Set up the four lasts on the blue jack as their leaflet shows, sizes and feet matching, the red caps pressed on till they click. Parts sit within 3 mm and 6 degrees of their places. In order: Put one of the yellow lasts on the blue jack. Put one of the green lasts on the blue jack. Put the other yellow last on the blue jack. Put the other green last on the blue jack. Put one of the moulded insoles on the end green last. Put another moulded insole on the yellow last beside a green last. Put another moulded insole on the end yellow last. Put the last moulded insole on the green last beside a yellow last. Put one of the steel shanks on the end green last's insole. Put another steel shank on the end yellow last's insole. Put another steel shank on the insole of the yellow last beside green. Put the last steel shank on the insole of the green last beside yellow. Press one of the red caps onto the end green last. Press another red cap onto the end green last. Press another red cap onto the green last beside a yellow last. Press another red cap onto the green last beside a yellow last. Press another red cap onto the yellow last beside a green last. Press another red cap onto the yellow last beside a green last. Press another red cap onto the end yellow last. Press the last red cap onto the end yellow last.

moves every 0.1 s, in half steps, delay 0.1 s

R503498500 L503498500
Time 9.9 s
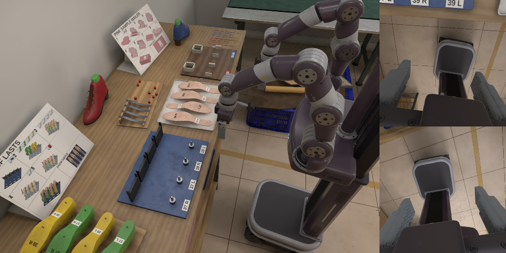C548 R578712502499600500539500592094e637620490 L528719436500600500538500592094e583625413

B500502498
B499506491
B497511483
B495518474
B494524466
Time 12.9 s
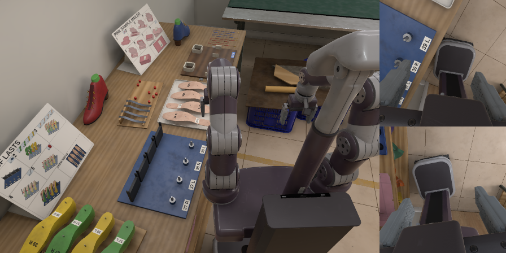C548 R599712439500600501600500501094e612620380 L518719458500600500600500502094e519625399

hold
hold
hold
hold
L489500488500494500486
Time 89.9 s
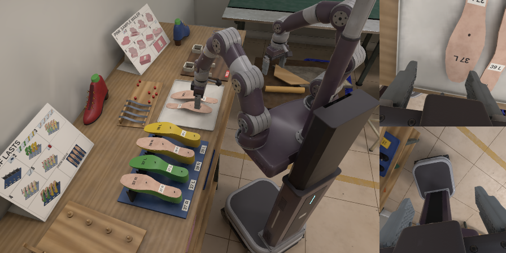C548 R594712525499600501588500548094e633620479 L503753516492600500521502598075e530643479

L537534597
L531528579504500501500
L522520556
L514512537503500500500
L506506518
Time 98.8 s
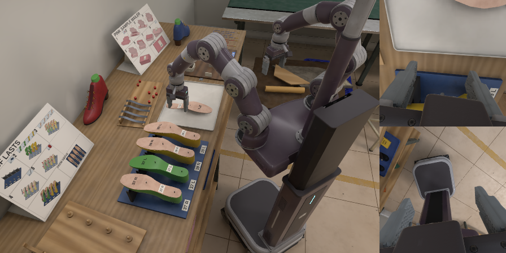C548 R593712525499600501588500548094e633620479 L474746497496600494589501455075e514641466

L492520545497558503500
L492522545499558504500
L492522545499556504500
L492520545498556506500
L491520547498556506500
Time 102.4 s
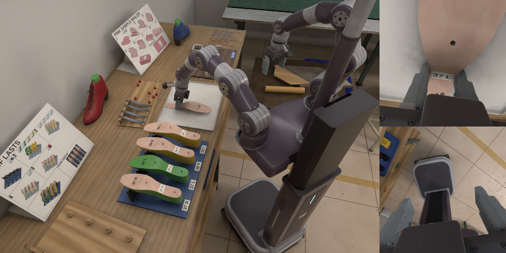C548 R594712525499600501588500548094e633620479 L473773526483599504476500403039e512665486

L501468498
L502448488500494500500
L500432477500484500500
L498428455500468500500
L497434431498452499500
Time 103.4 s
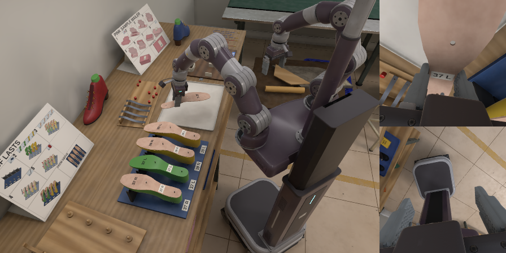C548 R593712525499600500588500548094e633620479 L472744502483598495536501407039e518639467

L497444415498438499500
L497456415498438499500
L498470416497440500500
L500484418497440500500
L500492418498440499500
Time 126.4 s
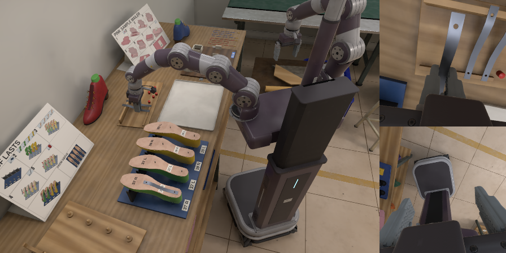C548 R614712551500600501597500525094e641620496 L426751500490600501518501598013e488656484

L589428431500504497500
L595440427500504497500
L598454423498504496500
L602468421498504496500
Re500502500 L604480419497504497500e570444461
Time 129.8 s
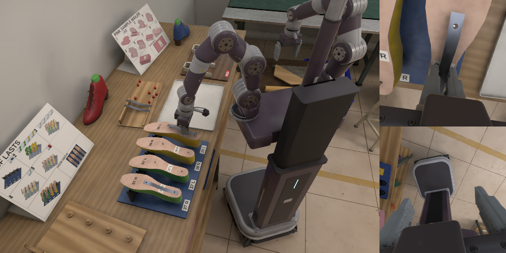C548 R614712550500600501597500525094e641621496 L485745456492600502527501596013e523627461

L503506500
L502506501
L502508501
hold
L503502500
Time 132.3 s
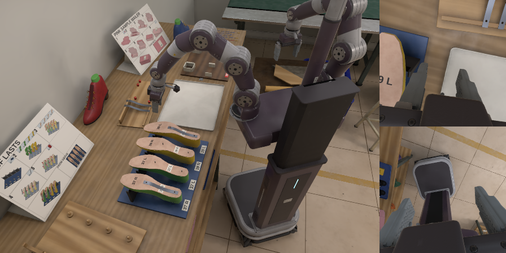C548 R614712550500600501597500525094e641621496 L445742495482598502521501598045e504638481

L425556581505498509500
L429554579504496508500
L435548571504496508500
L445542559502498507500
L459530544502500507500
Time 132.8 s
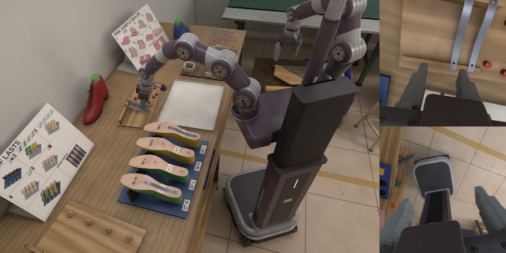C548 R614712551500600501597500525094e641621496 L426756514478597503518501598045e490657492

L473520530502500507500
L483510517
L494504508
hold
hold
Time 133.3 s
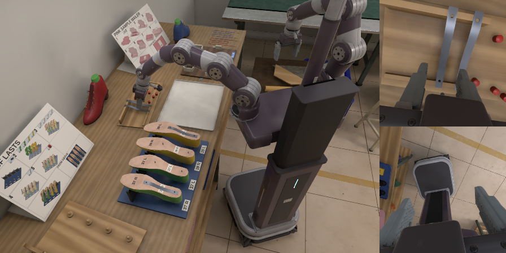C548 R614712550500600501597500525094e641621496 L422760519475597504518501598045e488662495

hold
hold
L503498497
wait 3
L494506501500498500483
L486516502
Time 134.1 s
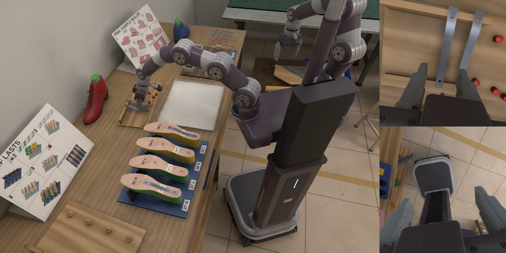C548 R614712550500600501597500525094e641621496 L422760519475597504518500598043e488662495

L480532502
L479542504500498500500
L487540503
L497528500
L501514498
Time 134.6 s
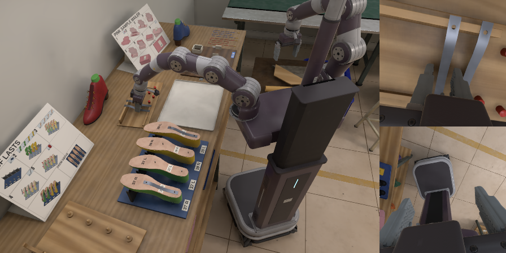C548 R614712551500600501597500525094e641621496 L417770520475597503516501599028e484673496

hold
hold
hold
L503498500500500500472
hold
hold
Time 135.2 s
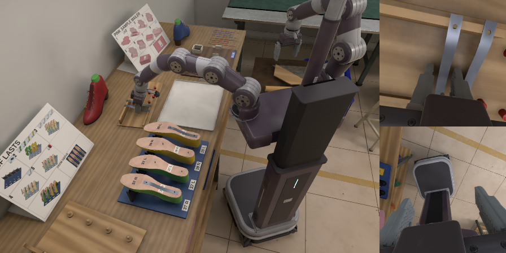C548 R614712551500600501597500525094e641621496 L417771520475597503516501599014e484674496

L501496498
L501494498
L501482498
L504466498
L510446488
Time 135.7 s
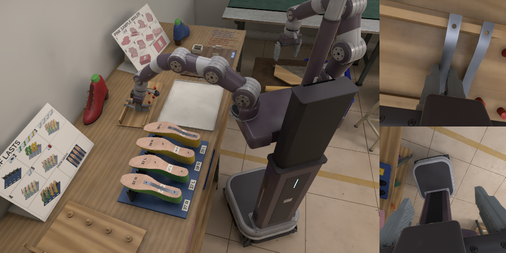C548 R614712551500600501597500525094e641621496 L417769520475597503516501599013e484673496

L519432474
L537428445500502500500
L555432419498504499500
L565434403
L568434400500502497500
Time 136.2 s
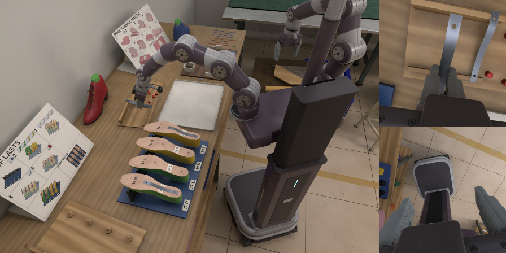C548 R614712550500600501597500525094e641621496 L427750504474596504518501598013e494650486

L568434400500504497500
L567436398
L570446394498504496500
L573458394
L575472391498504499500
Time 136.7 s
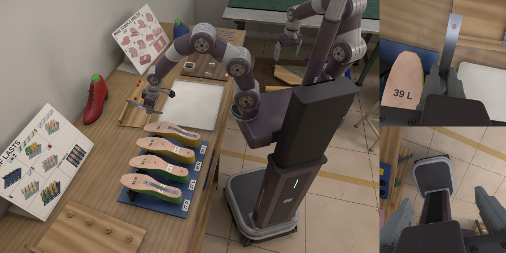C548 R614712550500600501597500525094e641621496 L444736480475597506521500598013e508634473

L575484388
L576494387498502499500
L576500387497504497500
L574514390497504497500
L570526394
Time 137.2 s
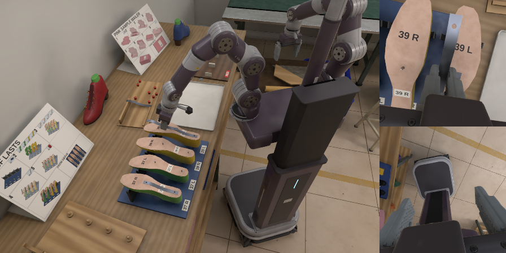C548 R614712550500600501597500525094e641621496 L464733451475597506524500597013e523627460

L560534410498502499500
L547536430
L532534454497502497500
L520528475
L509516489
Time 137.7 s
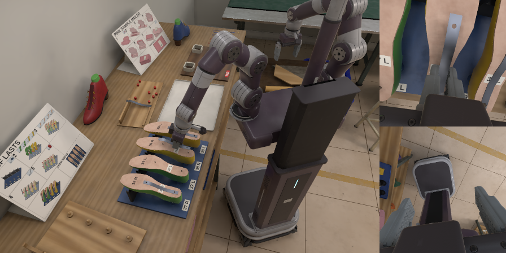C548 R614712550500600501597500525094e641621496 L476742432476597507526500597013e526630451

hold
L502498501
hold
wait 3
L500498503
hold
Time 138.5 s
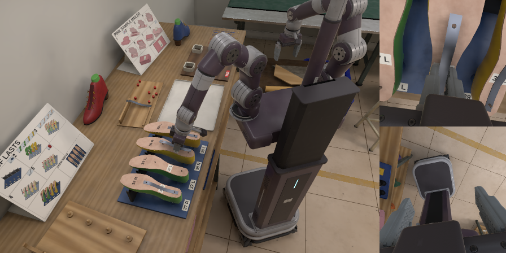C548 R614712550500600501597500525094e641621496 L477744431476597506526500597013e525631450

hold
hold
L503504500
L504510501
L503510500
L502508501
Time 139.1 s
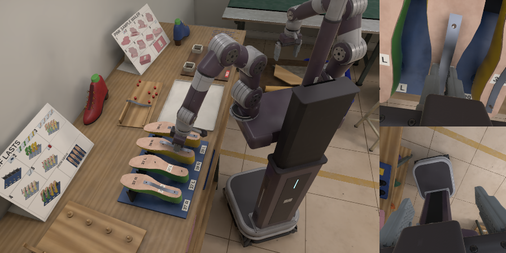C548 R614712550500600501597500525094e641621496 L477745432476597506526500597013e524632449

L502506501
L502506501
L502506501
L502506501
L502504501
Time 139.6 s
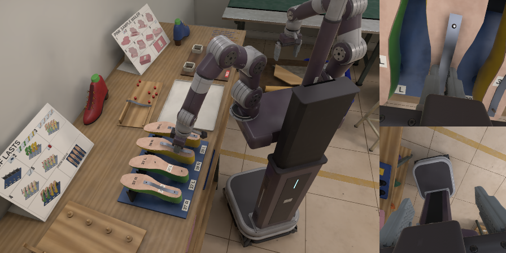C548 R614712550500600501597500525094e641621496 L477747432476597506526500597013e523633449

hold
hold
L502502501500500500532
hold
hold
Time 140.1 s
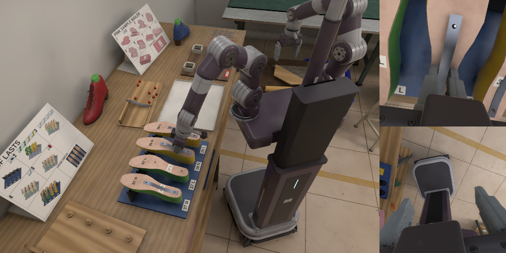C548 R615712550500600501597500525094e641621496 L477747432476597506526500597045e523633449

hold
L500496500
L502484501
L501468506
L495450519498498499500
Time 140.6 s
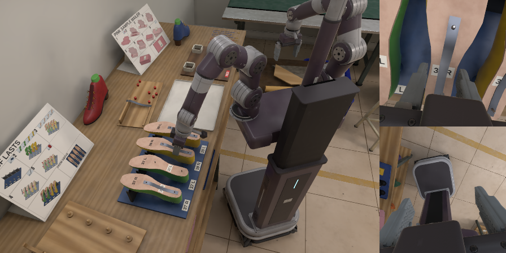C548 R614712550500600501597500525094e641621496 L477746432476597506526500597045e524633449

L483442537
L465450569500498500500
L451464596
L442482613503498500500
L440496619503496500500
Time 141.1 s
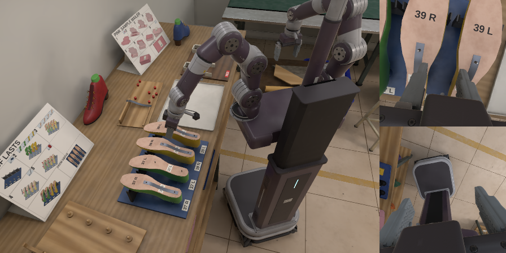C548 R614712550500600501597500525094e641621496 L468734448476597504524502597045e527626458

L440502619502496501500
L439506618
L439508620503498503500
L439512620503496503500
L441524617
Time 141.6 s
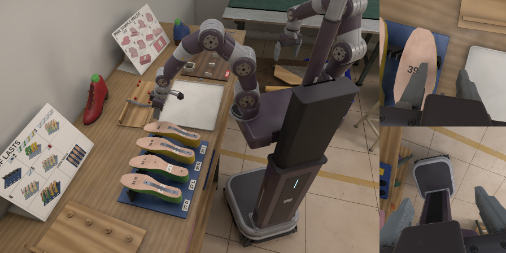C548 R614712550500600501597500525094e641621496 L449736482476597503520502598045e512631473

L444538614503498503500
L445550610503498503500
L445556607503498503500
L447558604503498503500
L450556601503498503500
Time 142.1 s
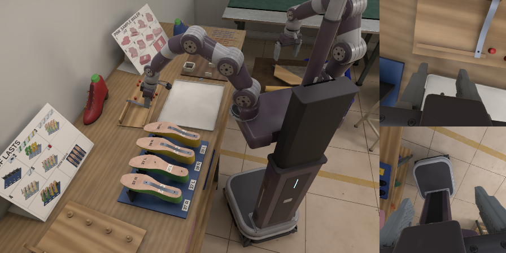C548 R614712550500600501597500525094e641621496 L433750511476597503518501598045e496648490

L457546589503498503500
L466538570
L475528550
L485518531502500501500
L493508515
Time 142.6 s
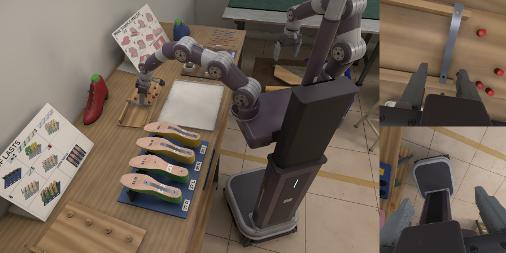C548 R614712551500600501597500525094e641621496 L424759528475597503517501599045e490664500

hold
hold
L503498500
hold
hold
L493506499499498502483
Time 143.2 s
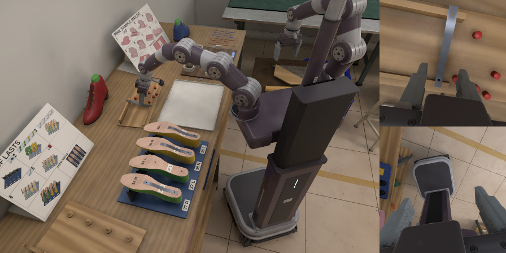C548 R614712551500600501597500525094e641621496 L424760529475597504517500599045e489665500

L483516502
L479532504500500500500
L478542505
L486540502
L496530499
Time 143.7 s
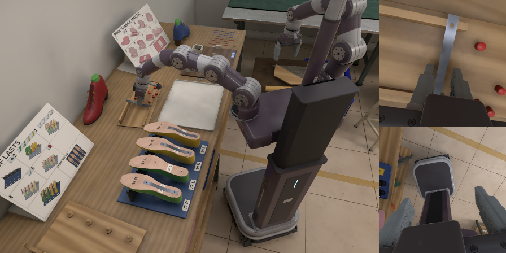C548 R614712551500600501597500525094e641621496 L418769530475597503516501599028e485675502

L501514498
hold
hold
hold
hold
hold
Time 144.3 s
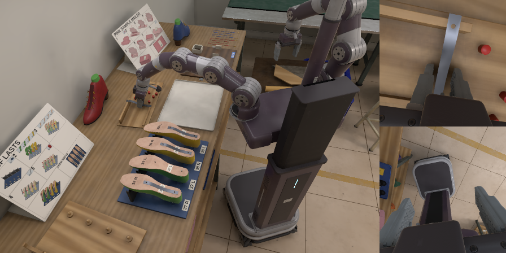C548 R614712551500600501597500525094e641621496 L418771530475597503516501599028e485677502

hold
hold
L503496497
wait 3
L503496500500500500472
hold
hold
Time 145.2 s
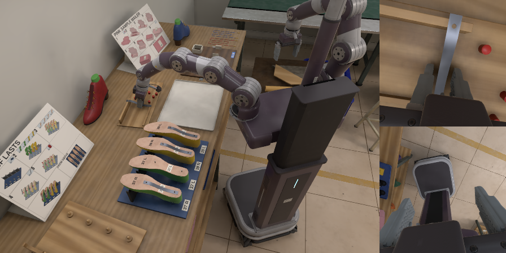C548 R614712551500600501597500525094e641621496 L418771530475597503516501599027e485677502

hold
L501490498
L501476498
L505458494
L511440483
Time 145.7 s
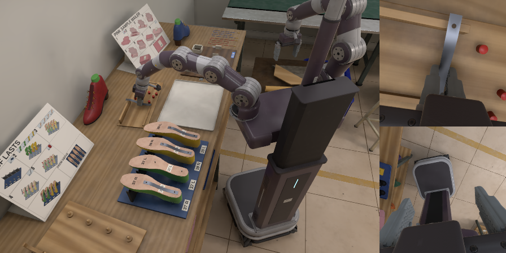C548 R614712551500600501597500525094e641621496 L418766529475597503516501599013e486673501

L520432457498502499500
L532436423
L542440400498502499500
L548440390498502499500
L548440387500502497500
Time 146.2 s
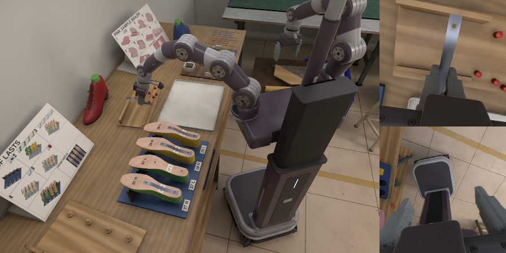C548 R614712550500600501597500525094e641621496 L427750510474597504518501598013e494651489

L546440388500502497500
L548444387498502499500
L549450385498504499500
L550460384
L550470381498502496500
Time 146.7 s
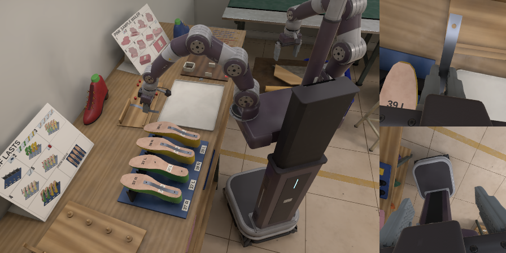C548 R614712550500600501597500525094e641621496 L439736480474596505521500598013e507635472

L552480378498502496500
L552486378498504499500
L551492377
L551496377498502499500
L551500377498502499500
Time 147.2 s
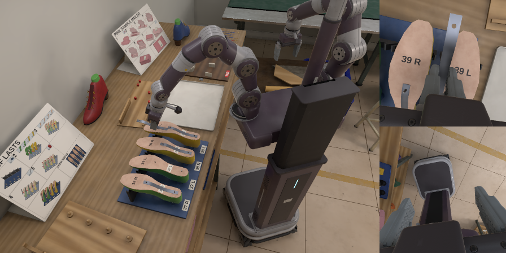C548 R614712550500600501597500525094e641621496 L453733447475597506524500597013e517630457

L552504378498504499500
L551512379
L549524382497502497500
L544532394497502497500
L538532412
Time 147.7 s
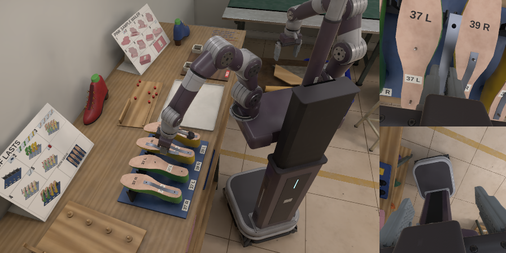C548 R614712550500600501597500525094e641621496 L466738417476597507526499596013e520633443

L529528436497502500500
L517526463
L510518485
L504508495
hold
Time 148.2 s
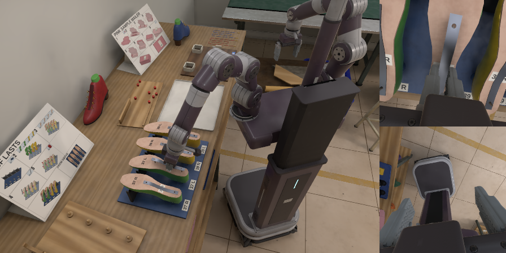C548 R614712550500600501597500525094e641621496 L470743407476597506527500596013e519637436

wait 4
L502498504
hold
hold
L502498501
hold
hold
L502504501
Re500502500 L500510503e491500492
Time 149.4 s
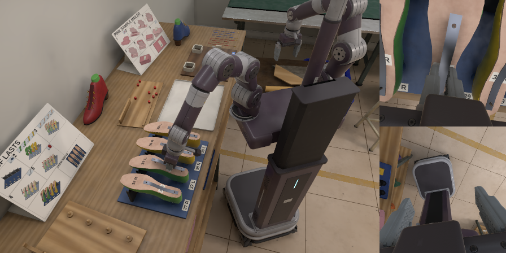C548 R614712550500600501597500525094e641621496 L470744407476597506527501596013e519637436

L502510504500498500500
L502508501
L502506501
L502504501
L503506503
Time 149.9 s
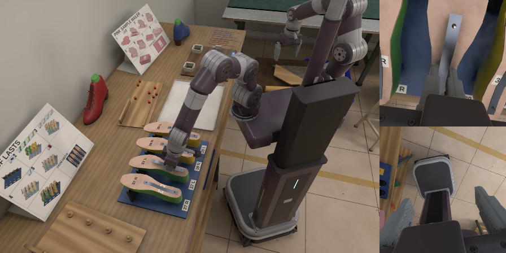C548 R614712550500600501597500525094e641621496 L470746407476597506527500596013e517637435

L502506501
L502504501
hold
hold
L502500501500500500532
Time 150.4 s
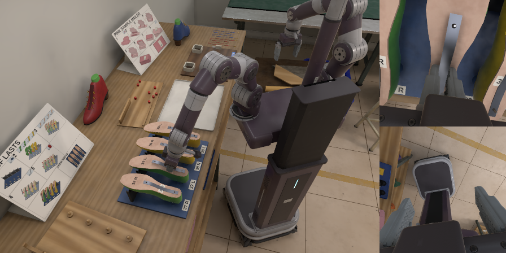C548 R614712550500600501597500525094e641621496 L470748408476597506526500596013e517638434

hold
hold
hold
L500492503
L500478503
